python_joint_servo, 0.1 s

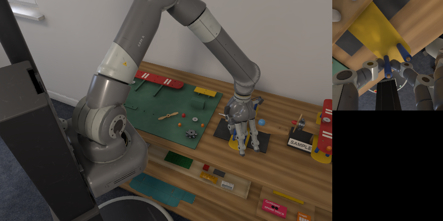R joints -27 44 -45 111 26 49 52, 555 -92 880, -2 -7 -100, -24 -97 8, 7, tips 0 -17 175, 30 103 173, 0 13 178, -30 98 175. Torso joints 773. Base. Camera -50 -518 1636, 40 63 -67, 84 -55 -2
arm.servo_j([-0.479, 0.763, -0.777, 1.940, 0.446, 0.857, 0.915])
arm.gripper.move(0.007)
arm.move_thumb(0.000, -0.017, 0.175)
arm.move_index(0.030, 0.103, 0.173)
arm.move_middle(0.000, 0.013, 0.178)
arm.move_ring(-0.030, 0.098, 0.175)
torso.move(0.773)
base.move(0.000, 0.000, 0.000)

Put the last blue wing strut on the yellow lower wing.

arm.servo_j([-0.475, 0.768, -0.771, 1.941, 0.455, 0.848, 0.913])
arm.gripper.move(0.000)
arm.move_thumb(0.000, -0.008, 0.171)
arm.move_index(0.030, 0.108, 0.170)
arm.move_middle(0.000, -0.004, 0.171)
